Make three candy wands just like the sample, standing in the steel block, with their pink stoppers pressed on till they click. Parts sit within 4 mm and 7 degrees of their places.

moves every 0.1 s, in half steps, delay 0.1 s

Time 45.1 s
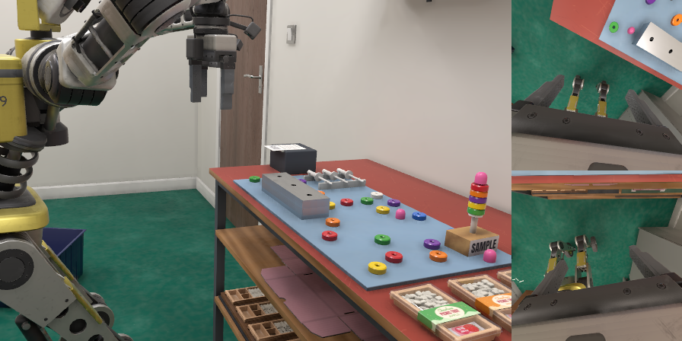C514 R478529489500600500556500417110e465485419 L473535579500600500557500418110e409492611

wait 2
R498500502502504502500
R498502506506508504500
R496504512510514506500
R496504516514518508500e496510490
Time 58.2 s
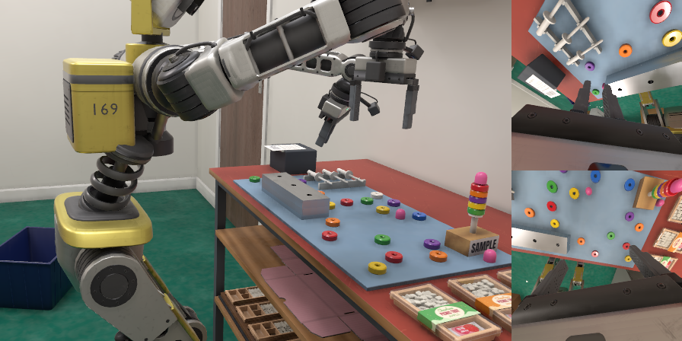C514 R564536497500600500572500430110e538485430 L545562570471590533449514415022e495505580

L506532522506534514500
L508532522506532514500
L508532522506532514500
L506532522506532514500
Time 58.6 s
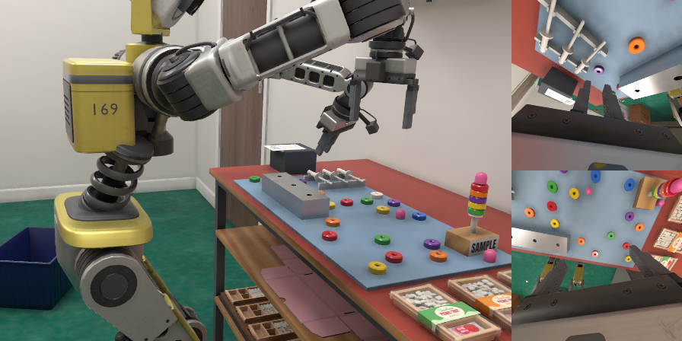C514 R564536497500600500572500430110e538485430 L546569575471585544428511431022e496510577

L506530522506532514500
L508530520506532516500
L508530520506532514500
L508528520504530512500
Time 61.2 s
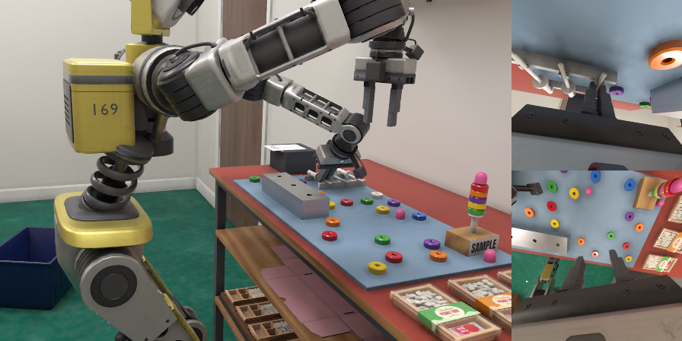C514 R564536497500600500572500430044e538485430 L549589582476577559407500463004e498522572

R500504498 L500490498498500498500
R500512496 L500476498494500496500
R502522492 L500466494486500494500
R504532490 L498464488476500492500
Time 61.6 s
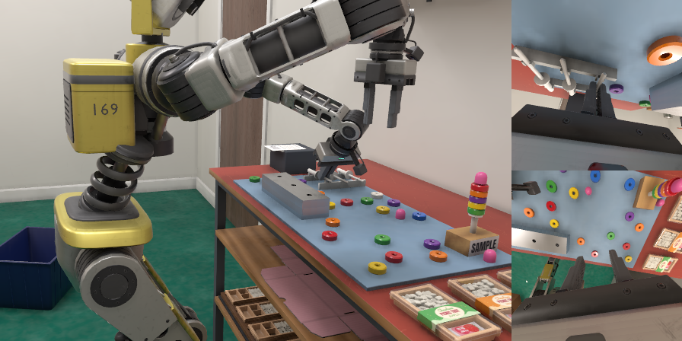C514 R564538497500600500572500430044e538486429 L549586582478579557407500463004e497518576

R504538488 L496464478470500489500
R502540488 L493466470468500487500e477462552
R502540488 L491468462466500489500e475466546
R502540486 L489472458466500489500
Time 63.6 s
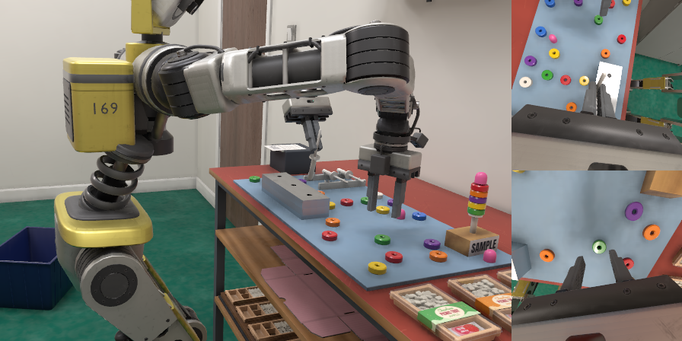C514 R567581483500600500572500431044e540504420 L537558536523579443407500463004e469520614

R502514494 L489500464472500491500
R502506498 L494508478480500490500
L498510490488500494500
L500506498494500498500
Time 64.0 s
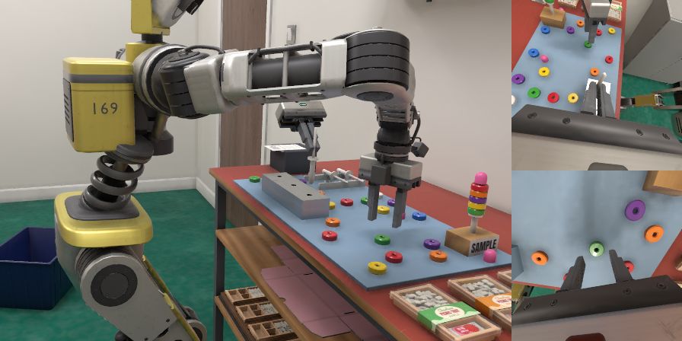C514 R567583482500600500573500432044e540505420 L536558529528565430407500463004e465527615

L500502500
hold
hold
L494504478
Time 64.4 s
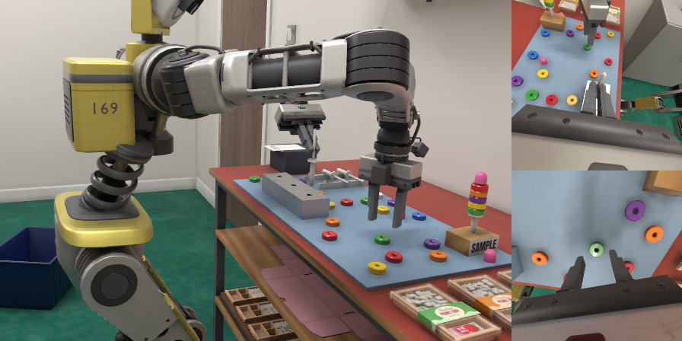C514 R567583482500600500573500431044e540505420 L536558529529564429407500463004e465528615

L489508460
L491510464e518492490
L496510480500500502500e512492494
L498510492e506500496
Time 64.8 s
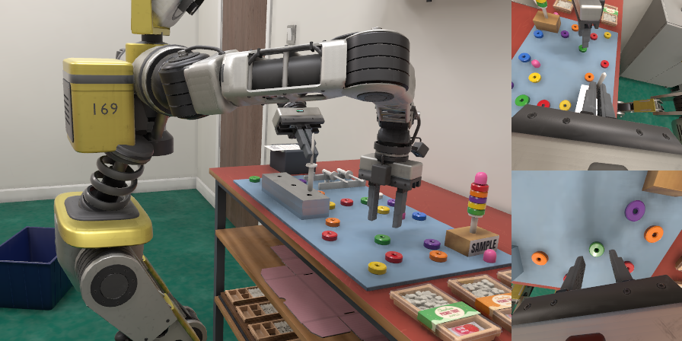C514 R567583482500600500573500432044e540505419 L534560522528564429407499463004e468527613

L500510498e500510498
L500514500e498508500
L500516502
hold
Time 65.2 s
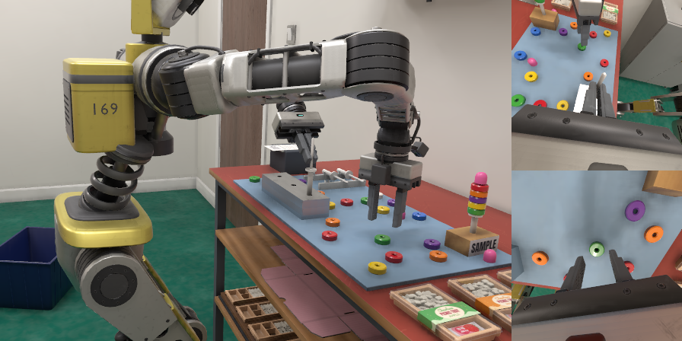C514 R567583482500600500573500432044e540505419 L534563522528564429407499463004e468528613

L500504500
hold
hold
R498522500 L500512500
R498542500498500500500e508510514 L500526500
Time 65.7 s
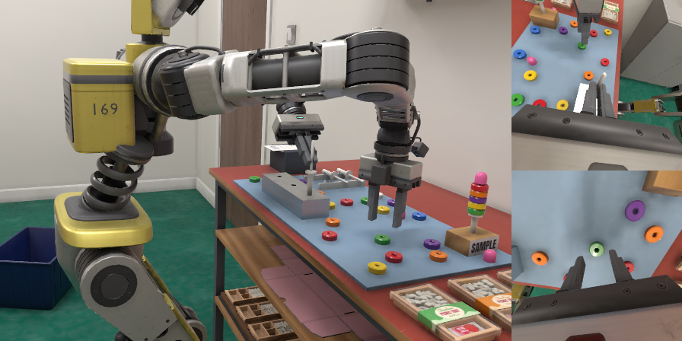C514 R567585482500600500573500432044e541506420 L534564522528564429407499463004e468529613

R500544498e508508514 L500532500
R500532500 L500528500
R500520500 L500520500
R500514500 L500512500
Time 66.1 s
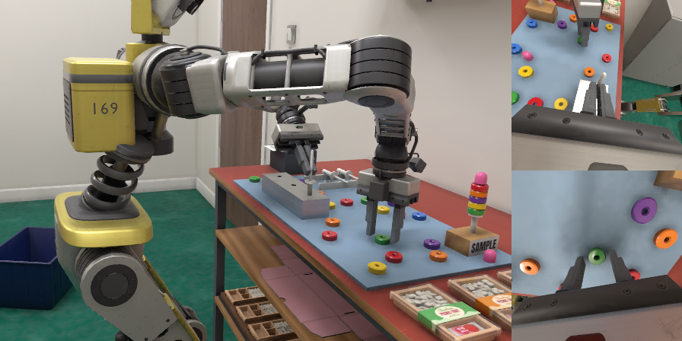C514 R567592482500600499573499431044e542507422 L534570522528564429407499463004e468532613

Re500514496 L500506500
R500502500
hold
hold
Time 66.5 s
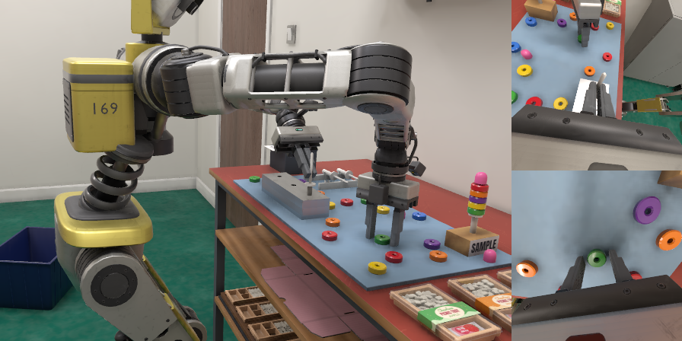C514 R567593482500600499573499432044e542509422 L534571522528564429407499463004e467532612

R500500500500500500480 L500500500500500500518
hold
hold
L500500500
R500498500 L500498502
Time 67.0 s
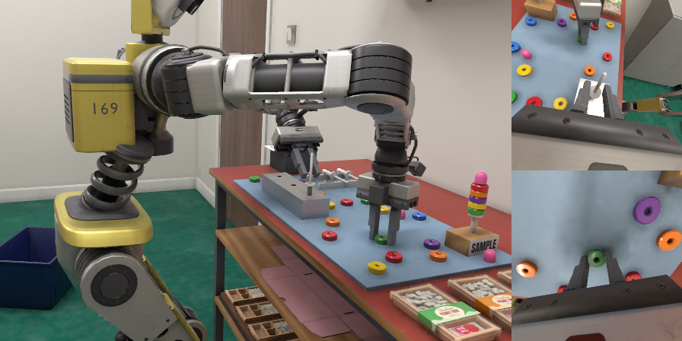C514 R567593482500600499573499431029e542509422 L534571522528564429407499463022e467532612

R500488500 L498486508504500500500
R498476502 L494470518510500502500
R490466512 L497466528520498506500
R484462520 L501470536528496507500
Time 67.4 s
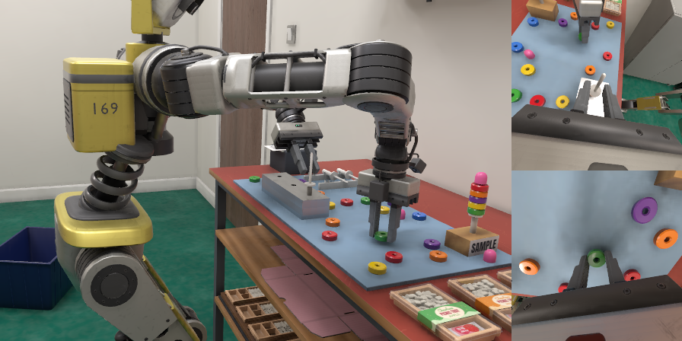C514 R567590483500600499573499431029e542508421 L533567525527568432407500463022e468527614

R479460528 L507480544532496509500
R475460530e502476514 L513490552534496509500
R475460532e502472516 L519500556536496509500
R475462532 L521506556536496509500
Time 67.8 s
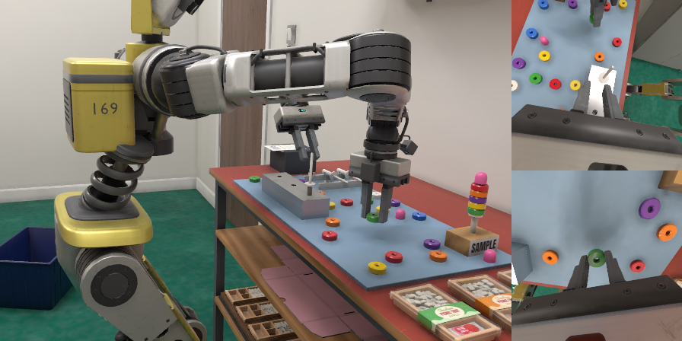C514 R561580489500600499573499432029e542503424 L536564537524586455408504460022e471517612

R475464532 L523510556536496509500
R475464534 L523514554534496509500
R475462532 L523516552534496507500
R475462534 L523518552536496507500e527472471
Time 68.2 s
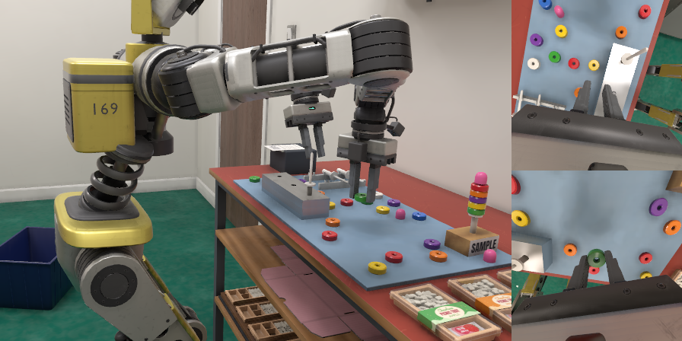C514 R556573496500600499573499432029e543499428 L540566547519595476409508459022e476511607

R475464532 L523520552536496509500e529474467
R475464534 L525520552536496509500
R475464534 L525520552536494509500
R473462535 L523520550536494507500
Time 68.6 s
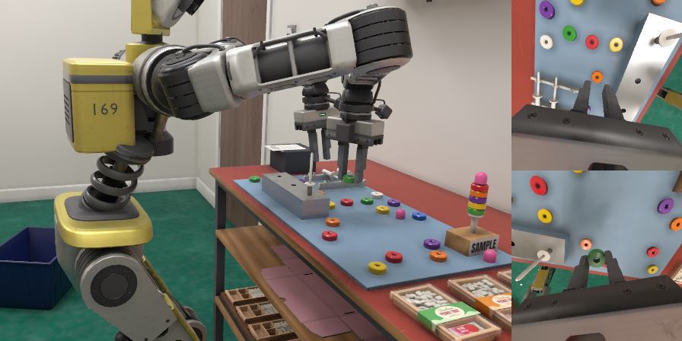C514 R551565503500600499573499431029e543495434 L545570558513599503410513459022e483507600

R473464533 L523520550536496507500
R473464535e499476530 L525520550534496509500
R475466534e497474532 L525518548534496509500
R475466534e497476532 L523518548536496509500
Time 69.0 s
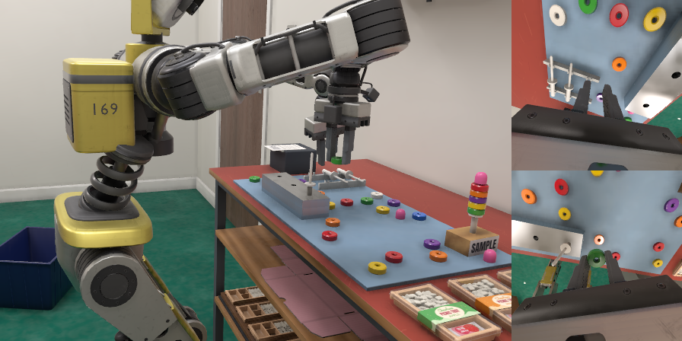C514 R545557510500600499573499432029e543490441 L551574569505596528410517460022e489507591

R473466535e497480532 L523518548536496507500
R471468537e495480534 L525518548536496507500
R473472537e495482534 L523516548534496507500
R475476534e495484534 L521514544530496507500
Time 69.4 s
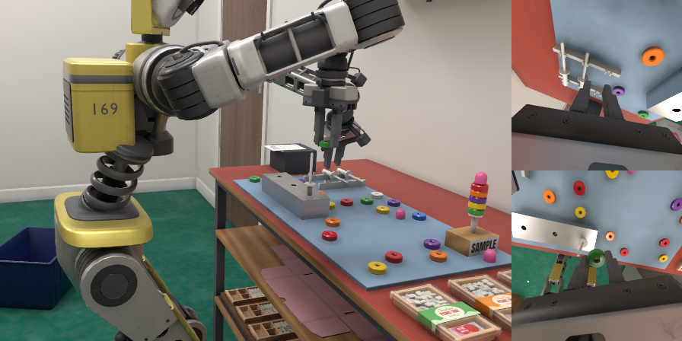C514 R539550518500600499573499432029e542486448 L556578579498585553410522462022e495511580

R479488528 L517512534524498506500
R484500520 L512508522518500504500
R492504510 L506502512510500502500
L502500504
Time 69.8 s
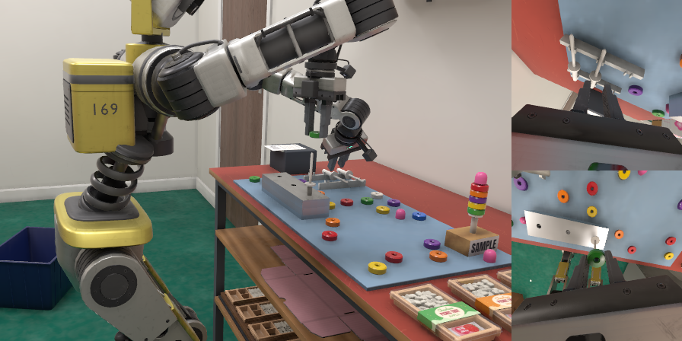C514 R535548524500600499573499432029e542484453 L559580586494575566410524464022e498516573

hold
L500502500500500500500
R500500500500502500500
hold
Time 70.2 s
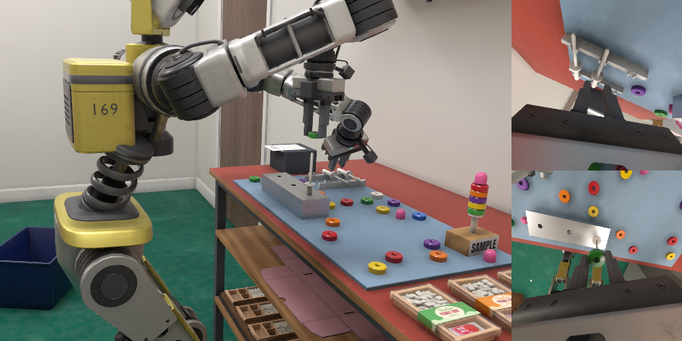C514 R535548524500600499572500431029e542484453 L559580586494575566410524464022e498516573

hold
R496522496 L504518500
R492542492 L508536500
R494540494 L508538500
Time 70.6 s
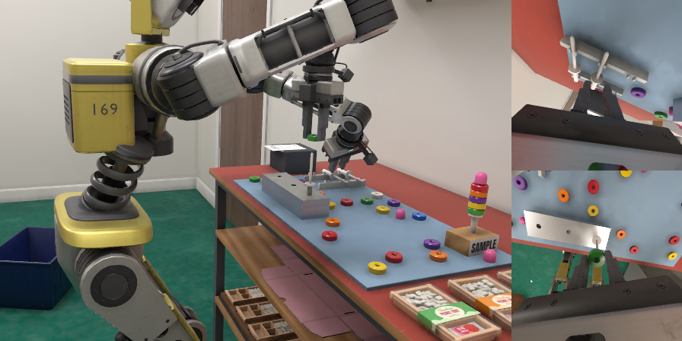C514 R534553523500600499572499431029e543486453 L560584586494575566410524464022e498519571

R498526498 L508528502502500500500
R498520500 L504520502
R500522500 L504514502500500500500
R500540500e506512506 L502508502
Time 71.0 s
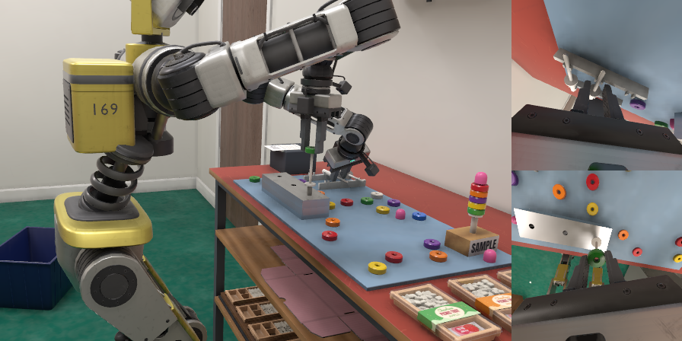C514 R534558523500600499572499431029e544489453 L561589587493574567410524464022e499524568

R500560500e508520510
R500570500e510528512
R500566500e510530510
R500546498
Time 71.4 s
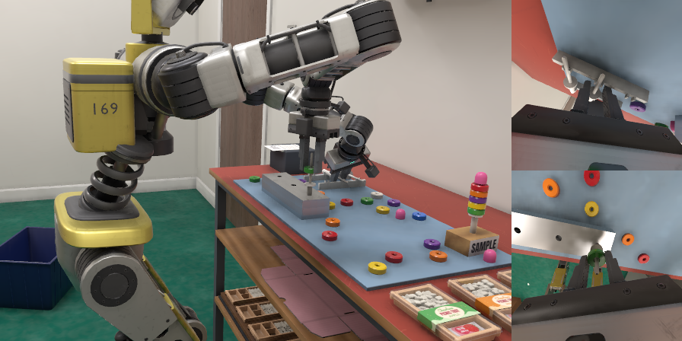C514 R533572523500600499572500431029e546494456 L561589587494574567410524464022e499524568

R500524500
R500508500
hold
hold
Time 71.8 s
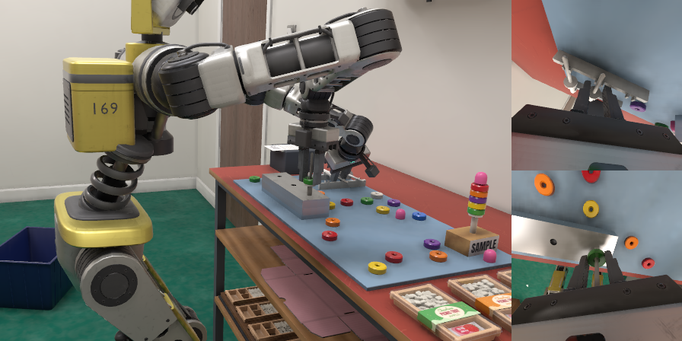C514 R534575523500600499572500431029e546496456 L561589587494574567410524464022e499524568

R500500500500500500515 L500500500500500500478
hold
hold
hold
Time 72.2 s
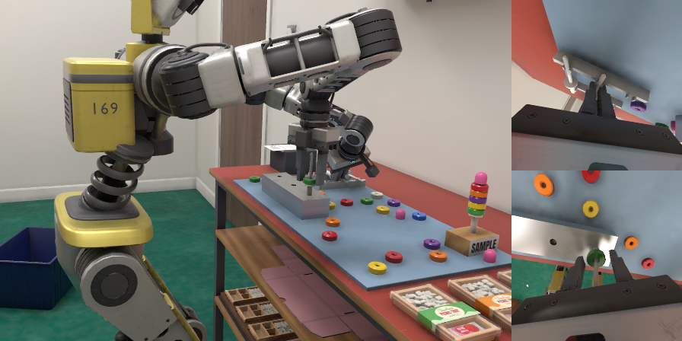C514 R534575523500600499572500431044e546496456 L561589587494574567410524464005e499524568

R500490500 L500490498498500500500
R500472500 L500476498494500498500
R500452500 L496466494486500494500
R500436498e494488494 L490464488476498490500e485448558
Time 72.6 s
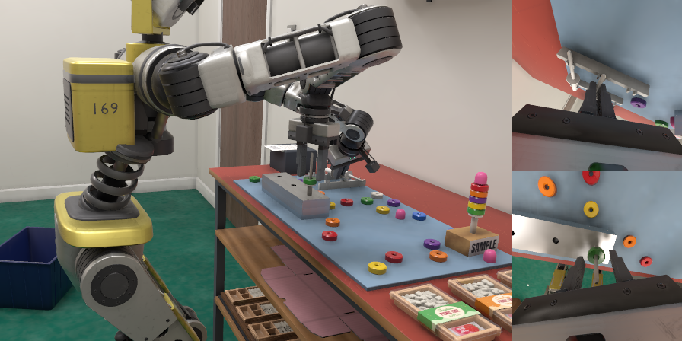C514 R534569522500600499572499431044e545493455 L561585586495578563410524463005e498520572

R502424494e486464480 L486466482470498489500e479446568
R504418486e481454474 L480468476468500487500e471454573
R507424474e485464462 L475470472466500487500e465464571
R515442458e489482446 L473474471466500487500e461472567
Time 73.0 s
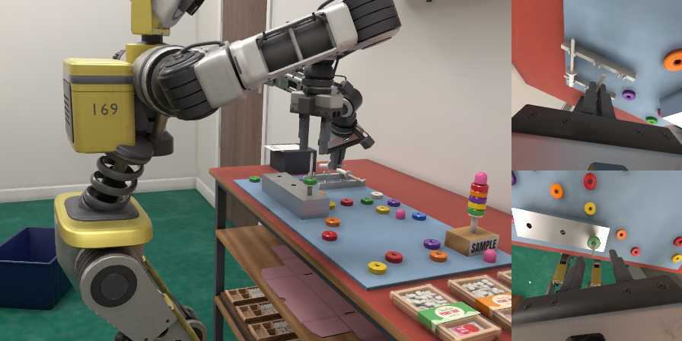C514 R535551518500600500572500431044e542486449 L556577580505592540413523457005e492509587

R519472442e491496436 L473476471466500489500
R521506432e495514428 L473476471466500489500
R523530428500498500500e497528428 L471476469466498487500
R523540428e493530428 L471478467466498487500
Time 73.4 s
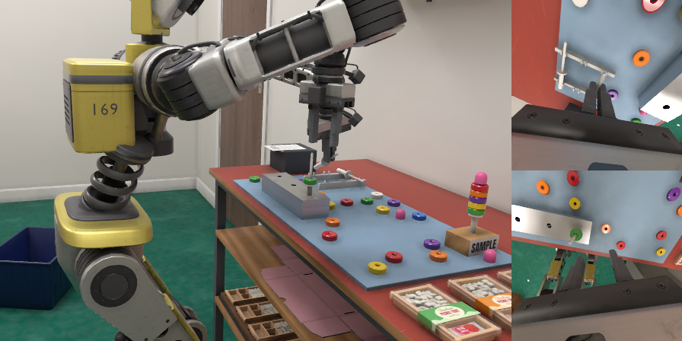C514 R539552505500600500573500431044e541488434 L551573574513597519415521451005e483506600

R523540428e489532430 L471478469466500487500
R523540428e485534432 L469478469466500487500
R523540428e481534434 L469478467466500487500
R523540430e477534436 L469478467466500489500
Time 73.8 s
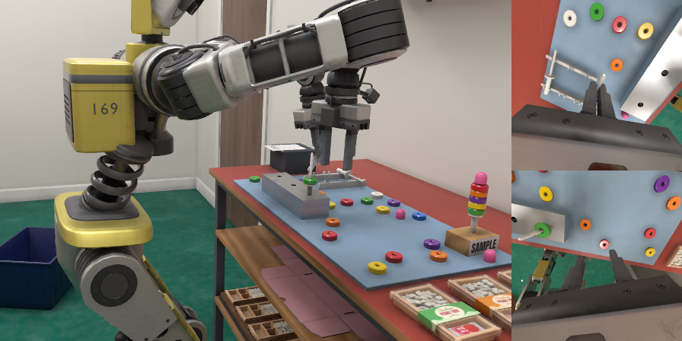C514 R544561490500600500573500432044e538496419 L544568567523597494417517446005e472507611

R523540430e473534439 L469478469468500489500
R521540428 L469478469466500487500
R523538428 L469478467466500487500
R523540430 L467478467466500487500
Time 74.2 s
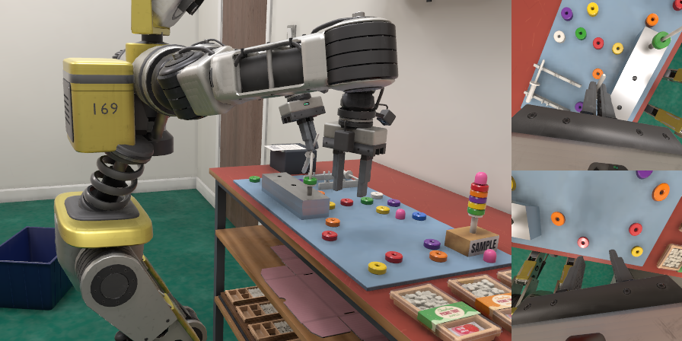C514 R549569474500600500573500432044e531504405 L537563560532590471419511443005e461511618

R523540430 L467478467466500487500
R523540428 L467478467466500487500
R523538430500500500500 L467482469468500487500
R521538434 L469486469470500489500
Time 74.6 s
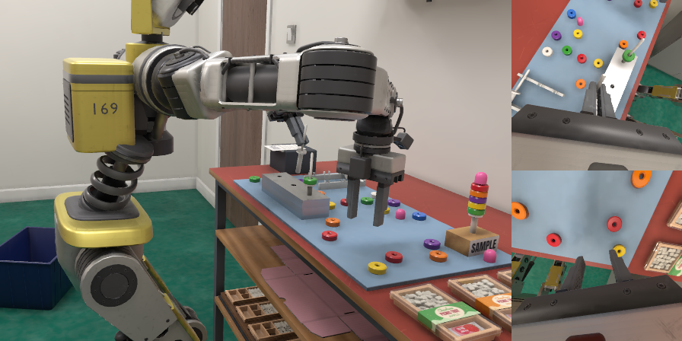C514 R554579457500600500573501432044e522511395 L529558552542574448420504440005e449516623

R517532444 L473494475472500491500
R513524456 L482504482478500492500
R509514472 L490508492486500494500
L498504496
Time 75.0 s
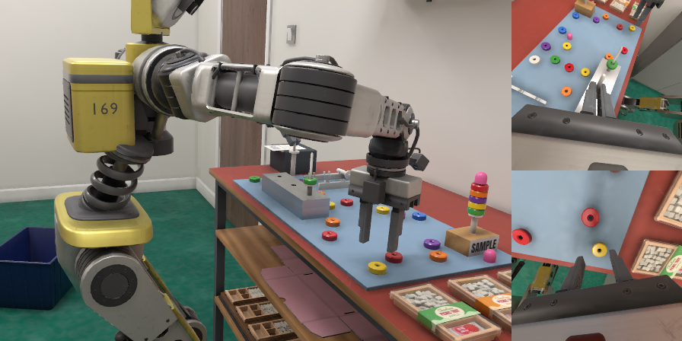C514 R557583449500600500573500432044e516515391 L526558549545565439420500440005e443521625

hold
R500500500
hold
L500502490
L501506468e522492496
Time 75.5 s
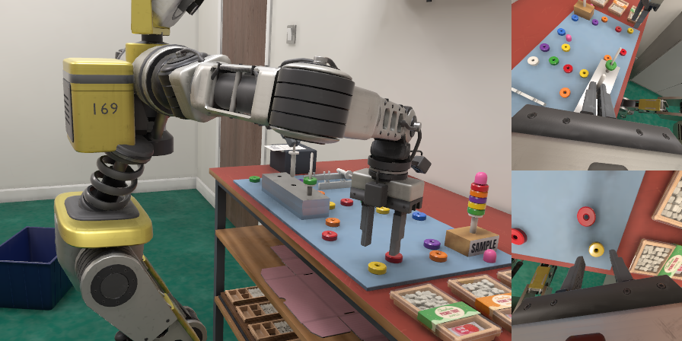C514 R557583449500600500573500432044e516515391 L526558549546564438420499440005e443522625

L501510460
L499510472
L500510488
L500510496
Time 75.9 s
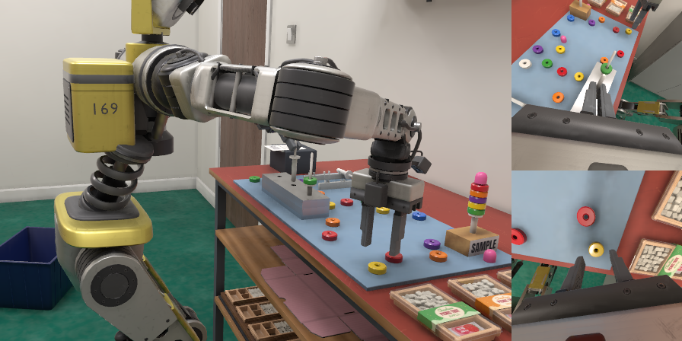C514 R557583449500600500573500432044e516515391 L526560542546564438420500440005e447521624

L500512500
L500516500
L500514500
hold
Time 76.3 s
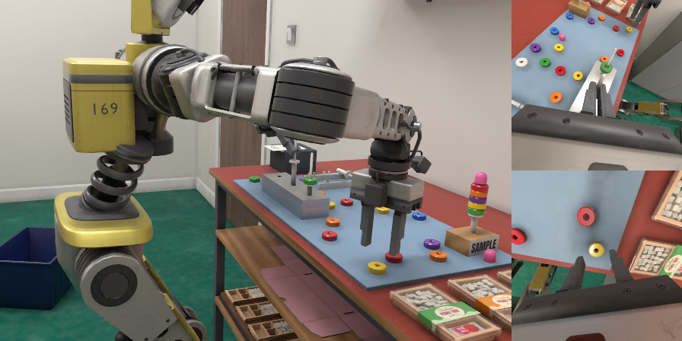C514 R557583449500600500573500432044e516515391 L526563542546564438420499440005e447522624

hold
hold
R500522500 L500514502
R498542500 L500526502
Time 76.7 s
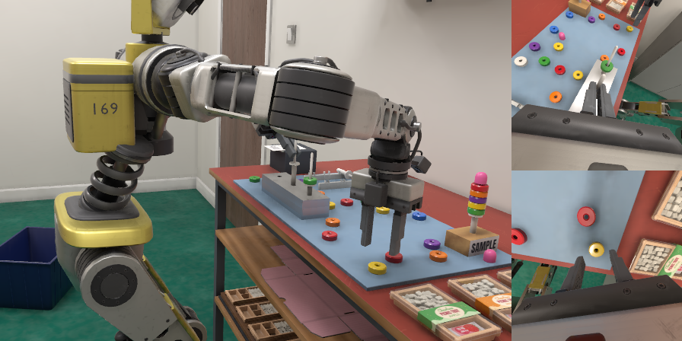C514 R557585449500600500573500432044e517515391 L526564542546564438420500440005e447523624

R498542500 L500530500
R500530500 L500526500502500500500
R500522500 L500520500
R500514500 L500514500
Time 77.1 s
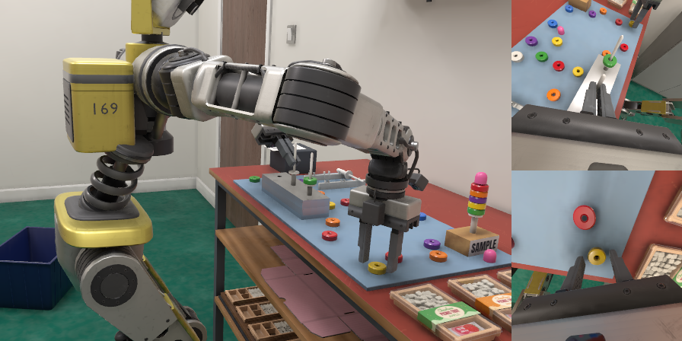C514 R557592449500600500573500432044e518515392 L526570542546564439420500440005e448526623

R500506500
hold
hold
R500500502500500500480 L500500500500500500517
hold
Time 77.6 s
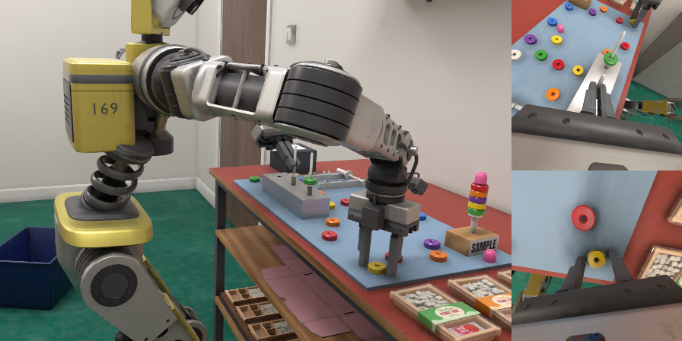C514 R556593449500600500573500432044e518516392 L526571542546564439420500440005e448526623

R500500500 L500500500
hold
R500492502 L496490504502500502500
R498476504 L492474512506500502500
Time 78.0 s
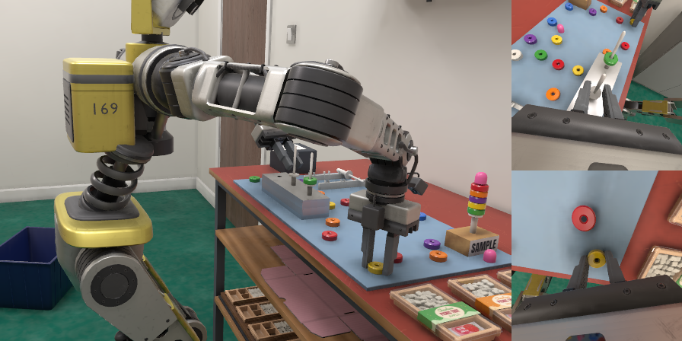C514 R556593449500600500573500432030e518515392 L526571542546565439420500440022e447525623

R494464518 L488460520514498504500
R489460538 L489452528524498506500
R485460556 L493450534532498507500
R481462564 L499452542534496507500e512440496
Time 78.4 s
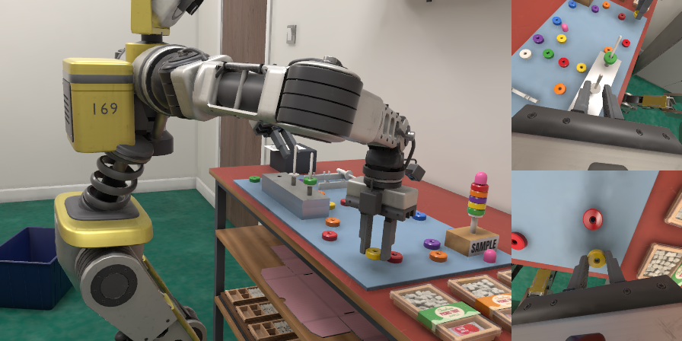C514 R555586455500600500573500432030e521513395 L524562547544574449420505440022e447517624

R479462564 L513464548536496507500
R481462564 L529484551536496509500
R481464566 L543506549536498509500
R481464568 L549524545536498509500
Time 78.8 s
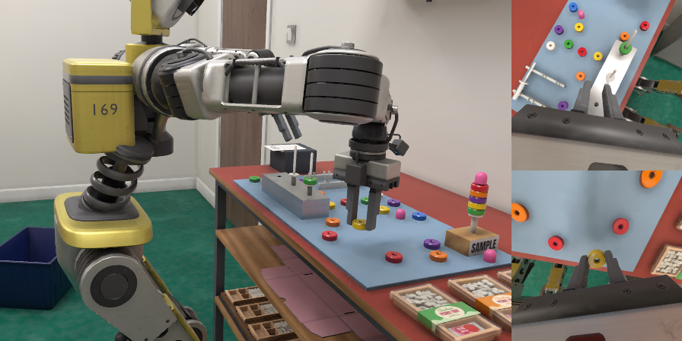C514 R551577469500600500573500432030e530509403 L528556557540587471421516440022e454508621

R481464568 L549532541536496509500
R481466566 L549534539536496507500
R479466566 L551534539536496507500
R479464568 L551534539536496507500
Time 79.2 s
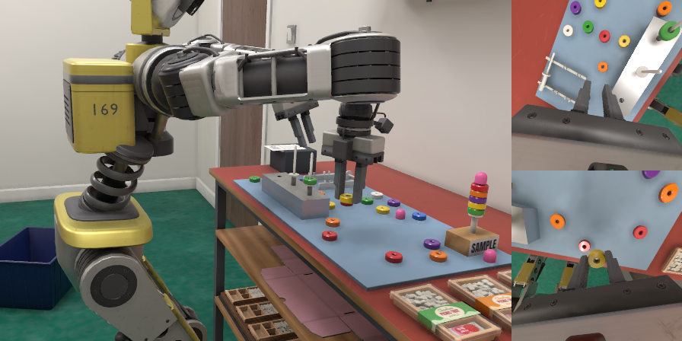C514 R546570483500600500573500432030e537504415 L539563566534594496421527445022e467506614

R481464568 L549532539534498507500e555490457
R481466566 L549532539534498507500
R481466566 L551530539536496507500
R479466566 L549532539536496507500
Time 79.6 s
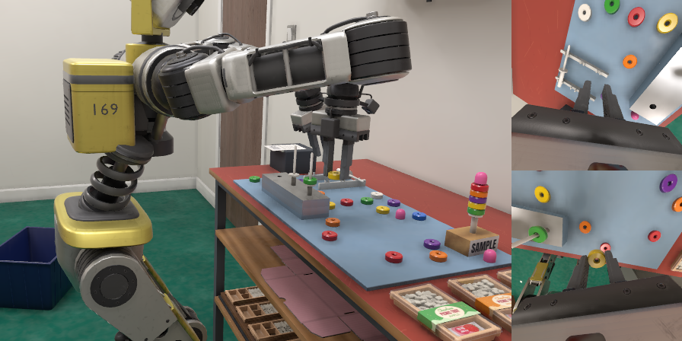C514 R542562498500600500573500432030e543498428 L549570575528593522420535451022e479505604

R479464568 L549532539536498507500
R481464568e507470568 L549532539536498507500
R481466564 L549530537534496507500
R481468562 L547528535532496507500
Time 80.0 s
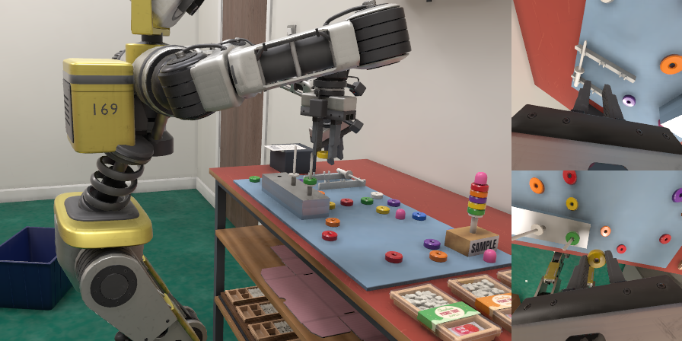C514 R538554513500600500573500432030e545492443 L560576584522586547419543460022e490510591

R485472554 L539524529530498505500
R489478542 L530518521522500504500
R493488526 L518512514514500502500
L508506506
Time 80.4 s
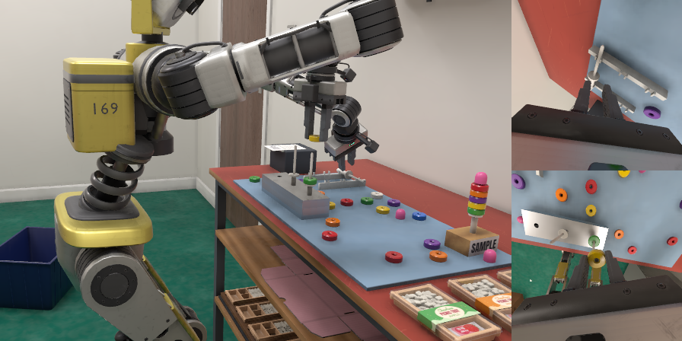C514 R535549523500600500573500432030e544490452 L568581589517576563418546467022e495516580

hold
R500500500
hold
R498510498 L506510502
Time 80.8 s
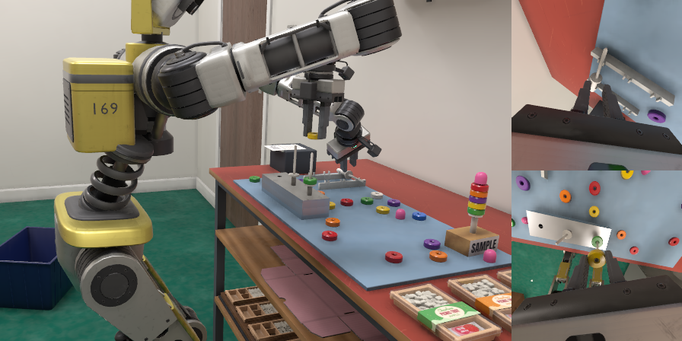C514 R534549524500600500573500432030e544490453 L568581590518575564418547468022e495516580

R496528492 L514526504
R496536490 L518536504
R498530494 L516532504
R498522498e500502504 L512522506
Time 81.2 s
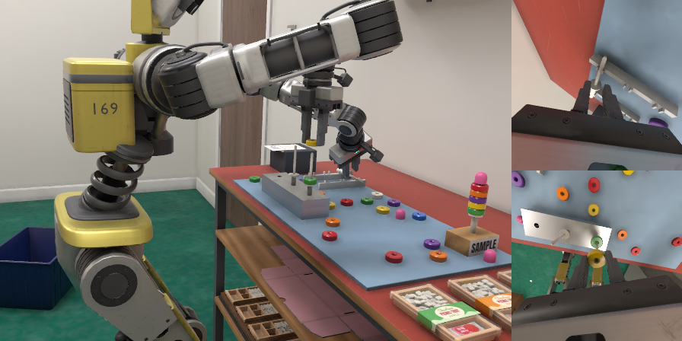C514 R534554523500600500573500431030e545493452 L571587591517575564418547467022e497522576

R498520500 L508516504
R500526500 L506510502
R500542500
R500552500 L500500500
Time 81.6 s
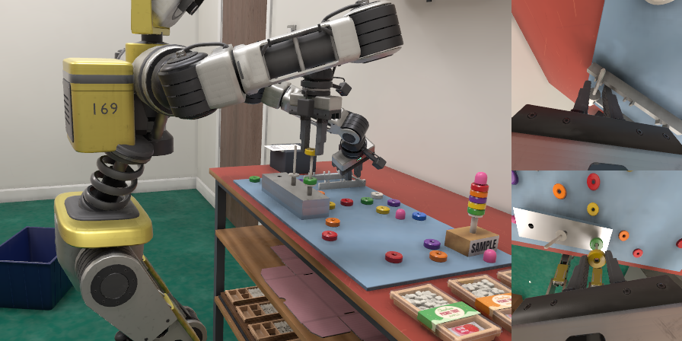C514 R534560523500600500573500432030e546495453 L573590591518575564418547468022e497524573

R500556500 L498500500500498500500
R500546500
R500530500
R500514500
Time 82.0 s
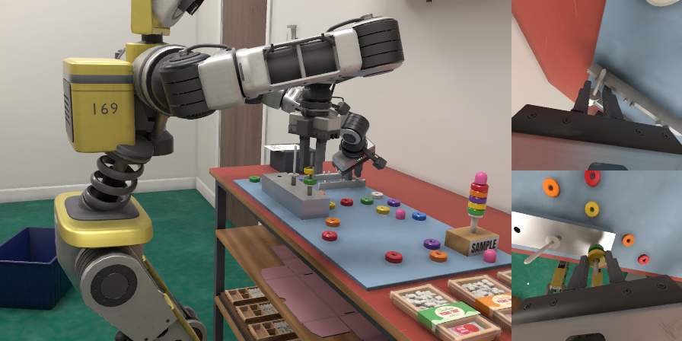C514 R534570523500600500573500432030e547500454 L573590591517575564418547467022e497524573

R500504500
hold
hold
R500500500500500500514 L500500500500500500478
hold
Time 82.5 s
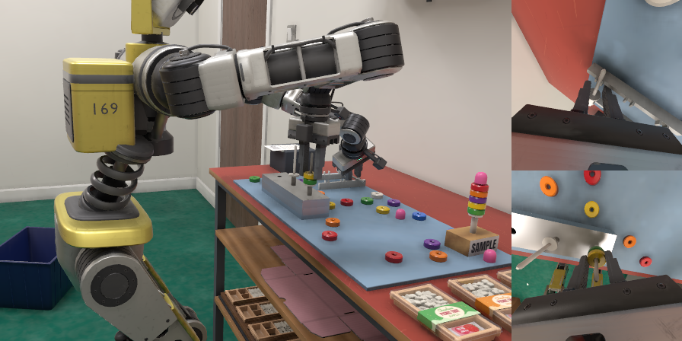C514 R534572523500600500573500432030e547500454 L573590591517575564418547467022e497525573

hold
hold
R500494500 L498492498498500500500
R500482500 L498474498494500498500
